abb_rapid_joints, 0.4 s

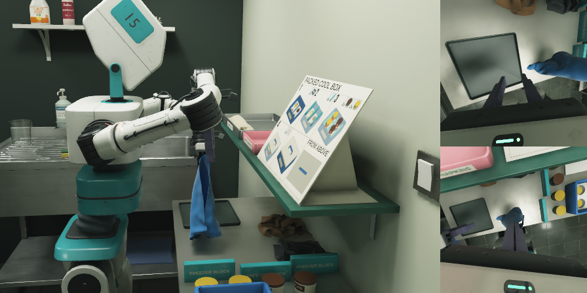R joints 112 24 -81 109 -70 101 -74, 367 -62 318, 8 -3 -100, -32 -95 0, 2. L joints 96 66 -103 128 -83 65 -119, 354 177 136, 1 -34 -94, 3 -94 34, 45. Torso joints 402. Base. Camera 259 -1348 673, 10 97 -24, 99 -10 1
T_ROB_R: MoveAbsJ [111.8,24.1,-81.4,108.8,-70.0,100.8,-74.1], vmax, fine, tool0;
T_ROB_R: g_MoveTo 1.7;
T_ROB_L: MoveAbsJ [96.1,66.3,-102.7,128.2,-83.1,65.2,-118.9], vmax, fine, tool0;
T_ROB_L: g_MoveTo 44.6;
Set_torso [402.5];
Set_base [0.0,0.0,0.0];

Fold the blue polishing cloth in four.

T_ROB_R: MoveAbsJ [114.8,23.0,-81.1,105.8,-67.1,101.4,-61.3], vmax, fine, tool0;
T_ROB_R: g_MoveTo 0.0;
